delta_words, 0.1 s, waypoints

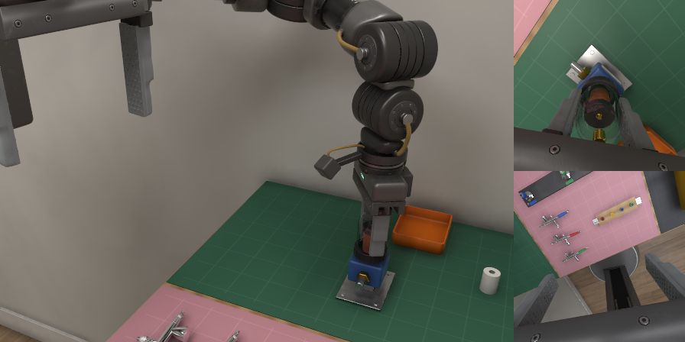R -135 150 385, 0 100 0, -61 0 -79, 110. L 176 460 694, 0 100 0, -8 0 100, 45. Camera 553, 0 45 89, 100 0 0

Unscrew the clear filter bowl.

R right 0 L down 1 tipaway 0 open 10
